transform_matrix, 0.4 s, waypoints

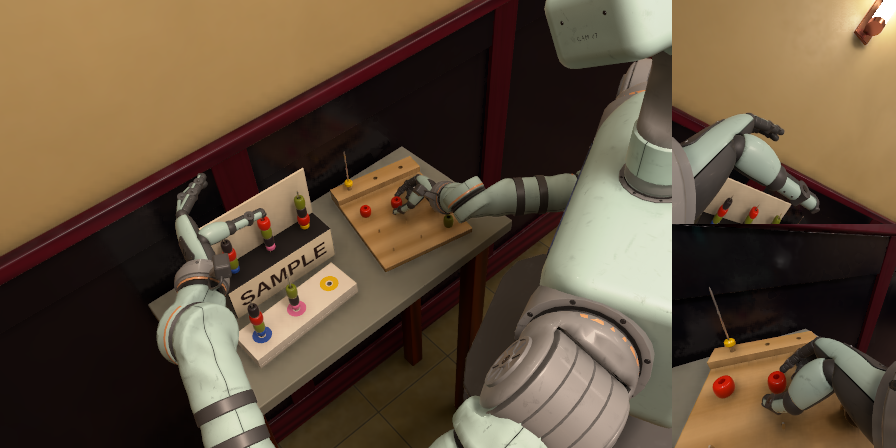R 446 -296 26, 71 27 -65, 35 -93 0, 23, tips 13 15 105, 13 64 105, 5 37 62. L 486 116 402, -7 -100 -4, -98 8 -19, 81, tips 13 10 103, 18 -89 104, 3 -89 105. Camera 17 538 962, 40 -56 -72, -87 -47 -12
right matrix: 0.610 0.355 0.708 0.446 0.233 -0.935 0.268 -0.296 0.757 0.001 -0.653 0.026; gripper: 0.023; thumb: 0.013 0.015 0.105; index: 0.013 0.064 0.105; middle: 0.005 0.037 0.062
left matrix: -0.193 -0.979 -0.072 0.486 -0.027 0.078 -0.997 0.116 0.981 -0.190 -0.042 0.402; gripper: 0.081; thumb: 0.013 0.010 0.103; index: 0.018 -0.089 0.104; middle: 0.003 -0.089 0.105

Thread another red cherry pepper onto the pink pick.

right matrix: 0.611 0.355 0.708 0.446 0.233 -0.935 0.268 -0.296 0.757 0.001 -0.654 0.026; gripper: 0.015; thumb: 0.013 0.021 0.105; index: 0.013 0.059 0.105
left matrix: -0.193 -0.979 -0.072 0.487 -0.028 0.078 -0.997 0.115 0.981 -0.190 -0.042 0.402
